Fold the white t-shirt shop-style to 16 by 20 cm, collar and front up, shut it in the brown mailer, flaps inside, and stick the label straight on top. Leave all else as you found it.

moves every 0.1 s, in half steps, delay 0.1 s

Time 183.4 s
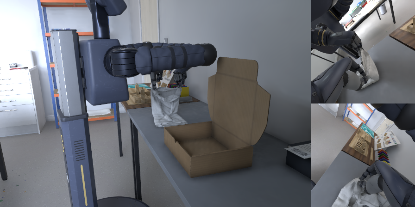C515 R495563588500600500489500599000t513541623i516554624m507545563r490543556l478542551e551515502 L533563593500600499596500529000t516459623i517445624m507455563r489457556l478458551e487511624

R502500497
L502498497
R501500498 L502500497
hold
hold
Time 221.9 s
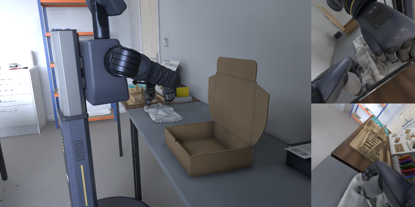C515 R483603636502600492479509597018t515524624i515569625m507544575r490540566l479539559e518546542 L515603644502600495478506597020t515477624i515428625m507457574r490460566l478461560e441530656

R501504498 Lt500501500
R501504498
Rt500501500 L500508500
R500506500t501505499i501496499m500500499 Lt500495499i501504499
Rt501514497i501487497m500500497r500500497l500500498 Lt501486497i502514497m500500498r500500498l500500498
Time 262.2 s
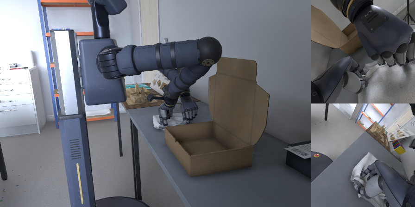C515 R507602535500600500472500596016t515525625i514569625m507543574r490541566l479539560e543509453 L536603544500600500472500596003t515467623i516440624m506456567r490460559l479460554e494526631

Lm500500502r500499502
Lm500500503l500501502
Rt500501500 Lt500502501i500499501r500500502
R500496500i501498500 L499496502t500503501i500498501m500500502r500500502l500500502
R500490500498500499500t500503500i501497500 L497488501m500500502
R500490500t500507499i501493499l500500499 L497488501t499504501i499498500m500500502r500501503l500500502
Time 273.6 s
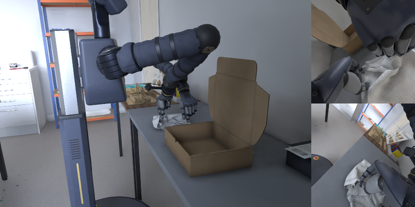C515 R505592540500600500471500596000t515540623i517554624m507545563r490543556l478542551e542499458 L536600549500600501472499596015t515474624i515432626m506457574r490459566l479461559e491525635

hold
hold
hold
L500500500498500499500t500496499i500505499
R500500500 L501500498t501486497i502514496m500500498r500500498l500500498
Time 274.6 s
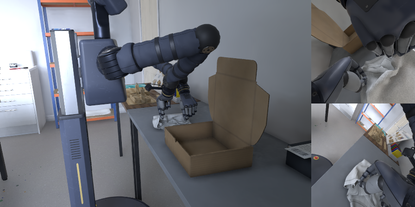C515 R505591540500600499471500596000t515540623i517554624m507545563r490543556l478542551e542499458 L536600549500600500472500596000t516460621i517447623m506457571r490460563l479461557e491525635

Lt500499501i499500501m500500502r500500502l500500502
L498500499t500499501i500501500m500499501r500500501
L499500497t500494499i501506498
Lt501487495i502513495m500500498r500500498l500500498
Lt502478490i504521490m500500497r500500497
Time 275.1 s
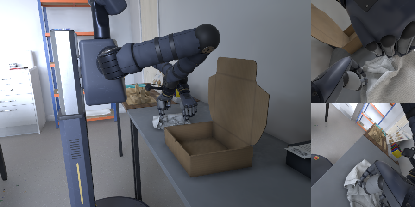C515 R505591540500600499471500596000t515540623i517554624m507545563r490543556l478542551e542499458 L536600548500600500472500596000t515459623i517448624m506456573r490460565l479461559e491525635

Li504519491m500500497r500500497l501500497
Lm500500497r500500497
Lt500502502i499498502m500500503r500500503l500500503
Lt500501502
Lt500499502i500501502
Lt501496501i501504500
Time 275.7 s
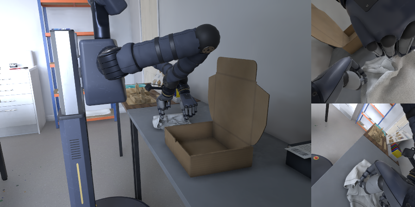C515 R505591540500600499471500596000t515540623i517554624m507545563r490543556l478542551e542499458 L536600548500600500472500596000t514459624i516446625m506456573r490460566l479461559e491525635

Lt501500500i500499500
R499498502 L499492502t500505499i499496499
R498498503 L497484505t500501499i499500499
R497496505 L493478507t500508499i499492499
R496494507500502500500 L490476512t500503500i499497500
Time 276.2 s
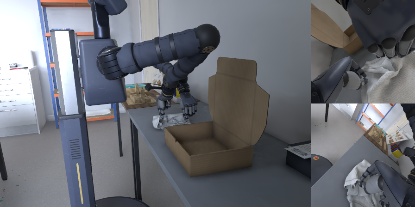C515 R505591541500600499471500596000t515540623i517554624m507545563r490543556l478542551e542499459 L536597549500600500472500596000t515461624i516445625m506456574r490460566l479461560e490524636

R494490510 L487480520t500510500i499490500
R492486512 L486486526t500503500i499496500
R494486513 L486492526t500509500i499491500
R494488513 L486498522
R496490510 L490512515i500495500
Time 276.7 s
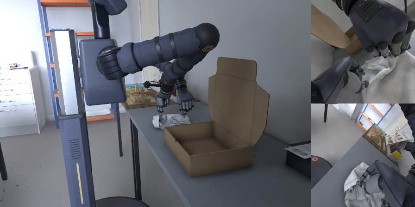C515 R503588544500600499472501596000t515540623i517554624m507545563r490543556l478542551e542497462 L532593555500600499472500596012t515472624i515435625m506456574r490460566l479461560e484522641

R498494506 L495528508
R500496504502500501500 L496530502e501508498
R500496504 L497522501
R499498502 L500510500501500498500
hold
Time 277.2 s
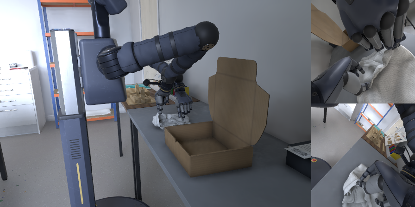C515 R503586546500600500472500596000t515540623i517554624m507545563r490543556l478542551e543496462 L531599557500600500472500596017t515475624i515432625m506456574r490460566l479461560e484524642

L500500500
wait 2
Lt501498500i500501500
Lt501489498i501510498m500500499r500500499l500500499
Lt502480494i503519494m500500497r500500497l501500497
Lt502476492i503523492m500500497
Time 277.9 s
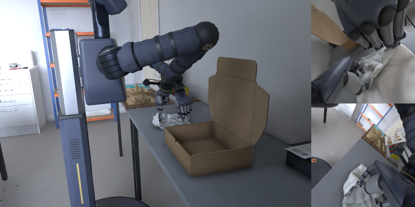C515 R502586546500600500472500596000t515540623i517554624m507545563r490543556l478542551e543497462 L531599557500600500472500596007t515469623i516438624m506456573r490460565l479461559e484524642

Lt502483494m500500497r500500497l501500497
Lm500500497r500500497
Lt502485495i503513495m500500497r500500497l500500498
Lt502484494i503515494m500500497r500500497l500500498
Lm500500497r500500497l500499498
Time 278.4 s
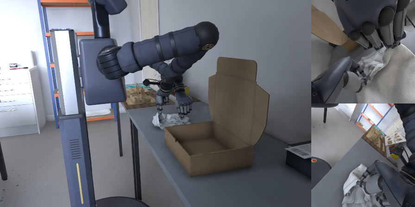C515 R502586546500600500472500596000t515540623i517554624m507545563r490543556l478542551e543497462 L531599557500600500472500596000t517459621i518446623m506456568r490460560l479461555e484524642

Lt501483493i501517492m500500497l500499498
Lm500500497r500499498l500499498
Lm500500497l500499498
Lm500499498
Lr499499499l500499499
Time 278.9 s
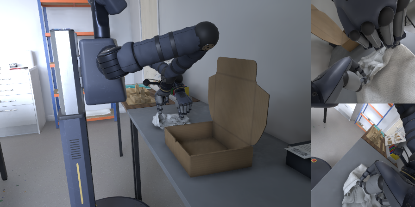C515 R503586546500600500472500596000t515540623i517554624m507545563r490543556l478542551e543497462 L531599557500600500472500596000t515459622i517446623m506455563r491459557l478459551e484524642

hold
Li503518492r499499499
Lr500498499
Lt502482493
Li501518492
R499498502 L499496502502502501500
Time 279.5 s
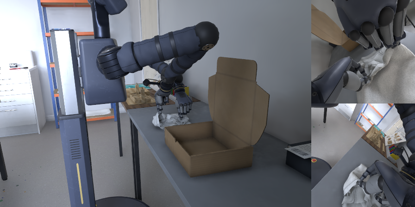C515 R503586546500600500472500596000t515540623i517554624m507545563r490543556l478542551e543497462 L531599557500600500472500596000t516459622i518446624m506455563r490457556l478458551e484524642

R497492508 L498490506502506501500t502481492i502519491
R496486514 L498482511500512500500i504519491
R493480522 L496476517499518502500i504520491
R493476526 L495472518499522502500
R493474526 L494470520500522500500t503480491
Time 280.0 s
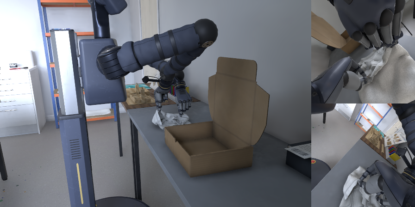C515 R501582550500600500472500596000t515540623i517554624m507545563r490543556l478542551e542493467 L530594560499600500485500599000t515459623i517447624m506455563r490457556l478458551e482524643

R493474526 L494470520500522500500t503479491i504520490
R493474526501500498500 L496474521500520500500
R494476525 L496478521500518500500
R493476526e486470526 L496478521500520500500
R493476526e485468528 L495478523502520501500
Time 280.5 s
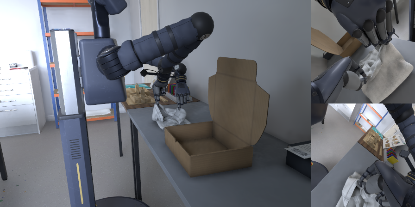C515 R499575557500600500472500596000t515540623i517554624m507545563r490543556l478542551e539486474 L529587566500600500505500600000t515459623i517447624m506455563r490457556l478458551e479523645

R493476526e488476523 L495476523502520501500
R494474525e490482520 L496478521500520500500
R494476525 L496480521499518502500
R494478525 L496480521499518502500
R494480520 L496484517502514501500
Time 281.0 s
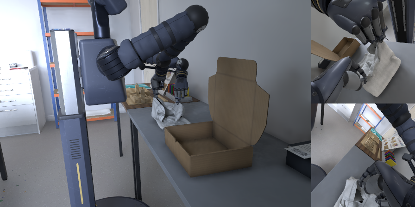C515 R498569564500600500472500596000t515540623i517554624m507545563r490543556l478542551e536481480 L528581572500600500523500597000t514459623i517447624m506455563r490457556l478458551e478521646

R497486512 L496488510502510501500
R497494505 L498494503
hold
hold
hold
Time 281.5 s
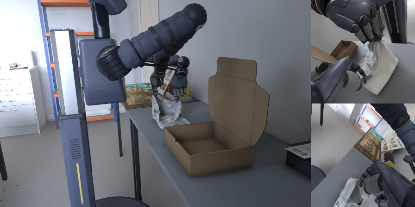C515 R497567566500600500472500596000t515540623i517554624m507545563r490543556l478542551e536480481 L527579573499600500527500596000t514459623i517447624m506455563r490457556l478458551e478521646

hold
hold
hold
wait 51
R499492509 L498492511498502499500e495490504
R494486520 L496486521
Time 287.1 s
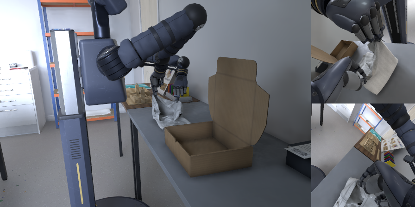C515 R497567566500600500472500596000t515540623i517554624m507545563r490543556l478542551e536479481 L527579574499600500528500596000t514459623i517447624m506455563r490457556l478458551e478520646

R491478532 L492478531500504500500
R490476539498498499500 L490476539500506500500
R489484540 L490482539500506500500
R489498540e490500539 L490494534500504500500
R488514537e489504543 L493508529
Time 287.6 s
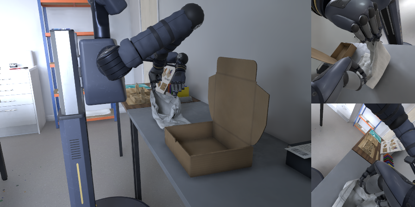C515 R494562576501600499471501596000t515540623i517554624m507545563r490543556l478542551e533479490 L525574583500600500532500595000t514459623i517447624m506455563r490457556l478458551e472519650

R489528536e493512545 L494518527
R489534536 L494524527
R489534536e499532542 L493526529
R489534536e508548536 L492524528
R489534536502500501500e510558533 L493522526
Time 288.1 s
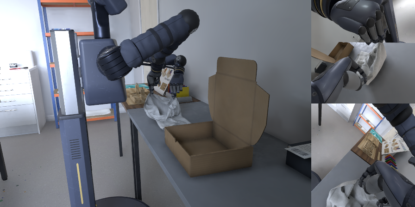C515 R491570586500600499471501596000t515540623i517554624m507545563r490543556l478542551e533487502 L523580591500600500532500595000t514459623i517447624m506455563r490457556l478458551e468521653

R489534536e508560531 L494524525
R487534535e506564532 L494524525
R487534535e502562530 L494524527
R489536536e499562528 L492524528
R489536536e497566527 L493524526e484504506
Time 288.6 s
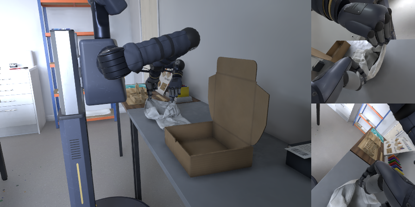C515 R488580596500600500471500596000t515540623i517554624m507545563r490543556l478542551e534504510 L521587598500600500532500595000t514459623i517447624m506455563r490457556l478458551e464524654

R487534535e496566526 L494524525e493502503
R489536533e490566527 L494526525
R489536533e488564523 L493526526e493504503
R489536533e484564521 L493524526e491508504
R489536533e481562523 L493524526
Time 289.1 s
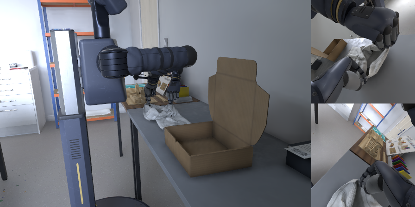C515 R485590606500600500471500596000t515540623i517554624m507545563r490543556l478542551e532522517 L520594606500600500532500595000t514459623i517447624m506455563r490457556l478458551e461525655

R487534535e477562521 L493524526
R489534533e474560522 L494520525
R490530527e477554514 L495516518
R493522519e481548507 L497512512
R496510510e489528502 L498506506
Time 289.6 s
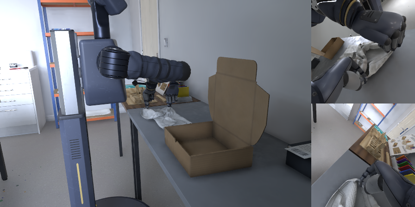C515 R482599615500600500471500596000t515540623i517554624m507545563r490543556l478542551e525538522 L518599612500600500532500595000t514459623i517447624m506455563r490457556l478458551e459527656

L499500502
hold
R500500500
hold
Rt504530485
Rt503521491i504480490m500500502r500499502l500499501 L500500500t502487495i502513495m500500502r500501502l500501501
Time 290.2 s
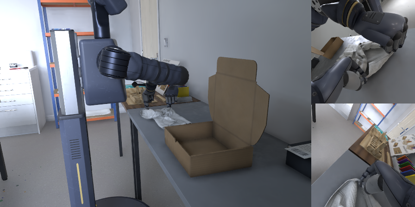C515 R482600615500600500471500596000t515540623i517554624m507545563r490543556l478542551e525539522 L518600613500600500532500595000t514459623i517447624m506455563r490457556l478458551e459527656

Rt501504498i501496498m500499507r500499504l501498506e498516496 L502500501t501501499i500500499m500501507r500502506l501502505
R499498502t500489501i499510501m500497508r500498508l500499505 L502500504t501512501i499488501r500504507l500501505
R499498502t500491501i499507501m499499508l500499504e496516500 L501496506t501509501i499491501r500501507l500501504
R499492502t500483501i498516501r500500504e496516500 L501492510t500515502i498484502m500500502r500500504
R499488502t500490500i499510500r500500502l500500502e497512498 L501488510t500510501i499491501m500500502r500500502l500500502
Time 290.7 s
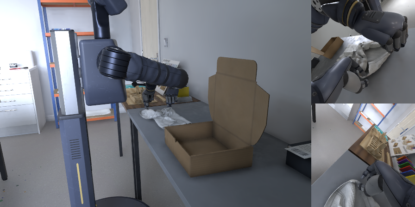C515 R482599616500600500471500596009t515530624i515564625m506543573r490540564l478540557e524543521 L518599614500600500532500595010t515470624i515436625m506456570r490460565l478460557e458527656

R499476502t500494500i500506500m500501501r500500502l501500502e497512498 L500476507t500506500m500500502r500500501
R500466500i500501500e497512498 L500466504m500500502r500500501l501500502
R500458500e497510498 L500458500m500500502
R499456497l500500501e500498500 L500456496
R499472497 L499472497m500500502
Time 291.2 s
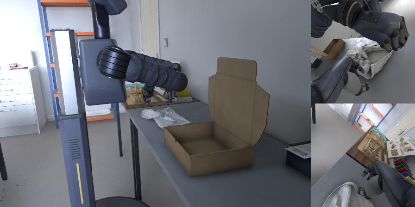C515 R482590616500600500471500596019t515523624i515570625m506544574r490540566l479540559e524544521 L518590615500600500532500595018t515476624i515430626m507456573r490460566l479460559e457523657

hold
hold
L501500498
R500500500
hold
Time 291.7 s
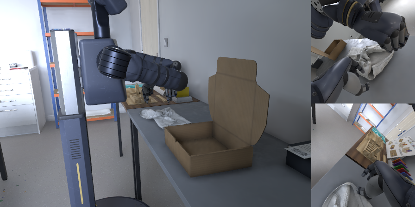C515 R482589616500600500471500596019t515523624i515570625m506544574r490540566l478540559e524544521 L518588615500600500532500595018t515476624i515430626m507456574r490460566l479460559e457523657

L499500497
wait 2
R499498497 L501498498
R498492485 L501494491500492500500
R497486472500498500500 L502488485501484498500
R495484466 L502484482501482498500
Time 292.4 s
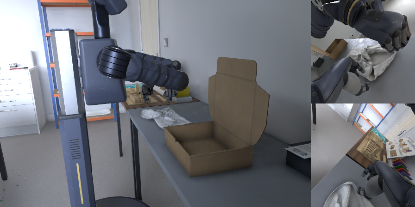C515 R481587613500600500471500596019t515523624i515570625m506544574r490540566l478540559e525544519 L519587613500600500526500597018t515476624i515430626m507456574r490460566l479460559e456522657

R494484465500498500500 L501484484500480500500
R494484465 L501486484500480500500
R494484468498496499500 L501486484500482500500
R498490480 L501490491500488500500
hold
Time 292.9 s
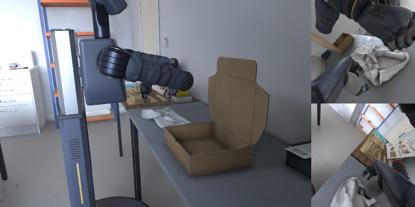C515 R480583605501600500469500595019t515523624i515570625m506544574r490540566l478540559e529543514 L519583609500600501510499599018t515476624i515430626m507456574r490460566l479460559e453521658

R500500500499500502500 L500500500
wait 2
R498500499
hold
R498500499
R498500499
hold
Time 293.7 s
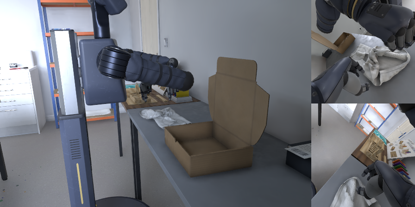C515 R480584604500600499469501595019t515523624i515570625m506544574r490540566l478540559e529543514 L519584609500600500510500600018t515476624i515430626m507456574r490460566l479460559e452521658

hold
R498504499500508500500
R497508498502516501500
R494512494502522501500
R493514493500528500500
R493514493501530498500 L500500500
